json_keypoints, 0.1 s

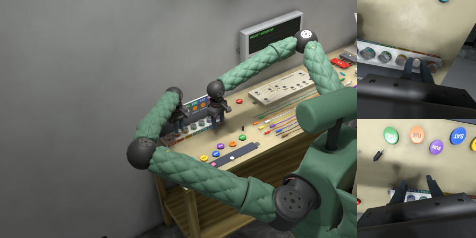R 684 -72 77, 0 0 -100, -10 99 0, 51. L 811 86 77, -1 0 -100, 26 96 0, 20. Base. Camera -366 1003 1279, 63 -49 -61, -68 -72 -12
{"right": {"points": [683.8, -71.7, 196.8, 687.3, -107.1, 76.9, 680.2, -36.8, 76.8]}, "left": {"points": [812.3, 85.9, 196.6, 816.1, 105.3, 76.5, 805.6, 67.0, 76.6]}, "base": [0.0, 0.0, 0.000]}

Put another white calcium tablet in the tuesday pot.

{"right": {"points": [653.2, -41.3, 194.3, 661.7, -75.7, 74.4, 644.3, -7.3, 74.3]}, "left": {"points": [833.1, 85.9, 189.9, 837.3, 103.5, 70.0, 827.8, 68.9, 69.9]}}
